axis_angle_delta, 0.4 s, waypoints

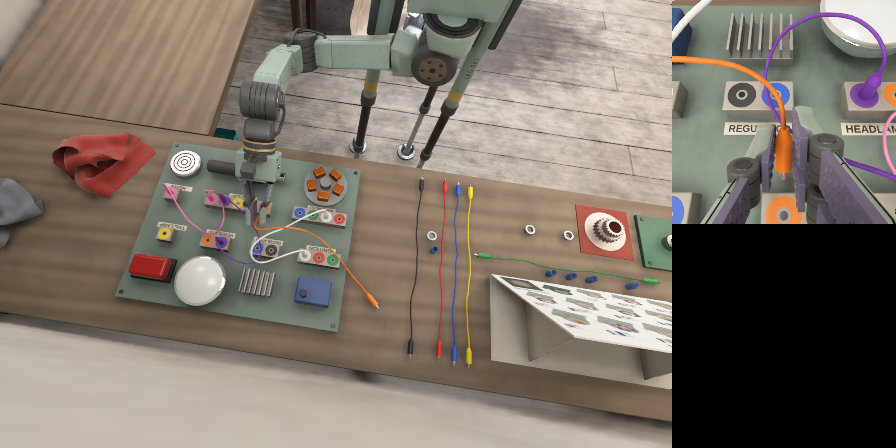R 674 -374 76, 69 -2 -72, -3 -100 0, 11. Base. Camera 932 -192 772, -35 -1 -94, -12 99 4

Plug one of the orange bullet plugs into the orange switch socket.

position: -0.8 0.1 -1.3; rotation: -0.53 0.68 -0.51 0.1; gripper: 0.9
base: 0.0 0.0 0.0
